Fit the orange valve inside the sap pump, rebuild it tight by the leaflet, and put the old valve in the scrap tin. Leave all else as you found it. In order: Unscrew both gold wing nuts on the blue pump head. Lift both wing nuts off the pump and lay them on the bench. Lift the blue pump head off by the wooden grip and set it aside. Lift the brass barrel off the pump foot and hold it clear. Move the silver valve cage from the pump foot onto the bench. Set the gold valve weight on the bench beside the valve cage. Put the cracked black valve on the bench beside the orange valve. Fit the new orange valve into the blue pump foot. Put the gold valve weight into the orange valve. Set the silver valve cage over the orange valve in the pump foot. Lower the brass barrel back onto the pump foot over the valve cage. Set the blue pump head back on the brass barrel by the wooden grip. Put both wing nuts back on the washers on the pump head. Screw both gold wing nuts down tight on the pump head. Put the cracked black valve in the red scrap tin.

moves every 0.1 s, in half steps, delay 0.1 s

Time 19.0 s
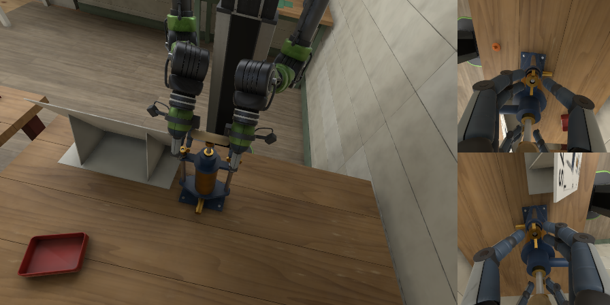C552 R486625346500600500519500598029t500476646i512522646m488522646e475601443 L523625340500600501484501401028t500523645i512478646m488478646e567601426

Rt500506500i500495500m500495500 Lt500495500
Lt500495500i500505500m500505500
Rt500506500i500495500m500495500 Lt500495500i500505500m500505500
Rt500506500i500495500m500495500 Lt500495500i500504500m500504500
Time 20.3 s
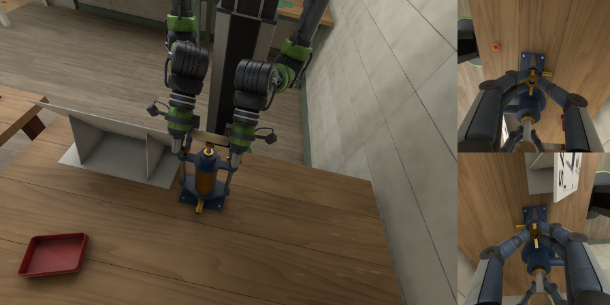C552 R486624346500600500519500598012t500486645i512514646m488515647e475601442 L523625339500600501484501401012t500514645i512485647m488485647e567601425

R517468589 L539464480
R523504614500502500500 L566486465
R526540614502506499500 L582512454499498498500
R523576599502510499500 L580552454499494498500
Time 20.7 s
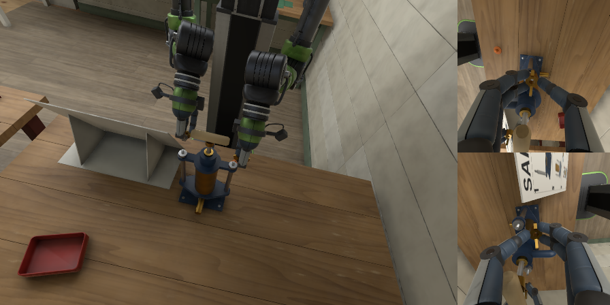C552 R488619358500600499520501598012t500486645i512514646m488515646e474603450 L528619336500600501484501401012t500514645i512485647m488485647e567601422

R521600581502512499500 L565590461500490500500
R521614570500512500500 L549616469500486500500
R520618565500514500500 L539626475498486501500
R519620566500514500500 L534630478497486499500
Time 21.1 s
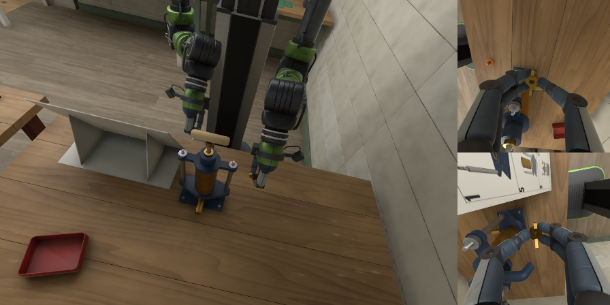C552 R492636374500600500527500596012t500486645i512514646m488515646e468604471 L541634328500600501490501401012t500514645i512485647m488485647e572601424

R519618566500514500500 L533632481497486499500
R519618566500514500500 L531630482499486498500
R517616560500512500500 L530628483498486501500
R514610548500510500500 L522618486498490501500
